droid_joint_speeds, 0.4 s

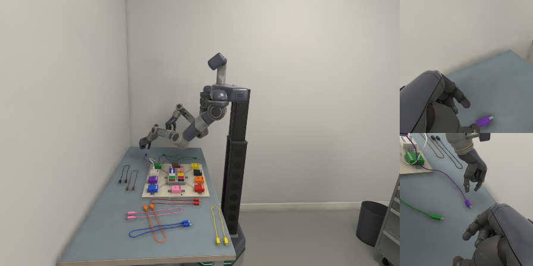R joints 74 24 -29 101 55 -112 -53, 361 -372 965, -8 12 -99, 82 57 0, 15, tips 15 26 125, 15 69 126, 6 43 74, -10 40 66, -21 39 59. L joints -19 49 -51 47 19 -42 65, 561 -219 877, -5 -46 -89, -99 11 0, 15, tips 15 -25 125, 15 -67 125, 7 -44 74, -10 -40 66, -21 -39 60. Torso joints 653. Base. Camera 323 1445 1485, -11 -96 -27, -99 10 5

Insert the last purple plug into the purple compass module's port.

[0.00, 0.00, 0.00, 0.00, 0.00, 0.00, 0.00, 0.85, 0.000, 0.000, 0.000, 0.000, 0.000, 0.000, 0.000, 0.000, 0.000, 0.000, 0.000, 0.000, 0.000, 0.000, 0.000, -0.25, 0.05, -0.04, -0.58, 0.02, 0.44, 0.13, 0.84, 0.000, 0.000, 0.000, 0.000, 0.000, 0.000, 0.000, 0.000, 0.000, 0.000, 0.000, 0.000, 0.000, 0.000, 0.000, -0.001, 0.000, 0.000, 0.000]
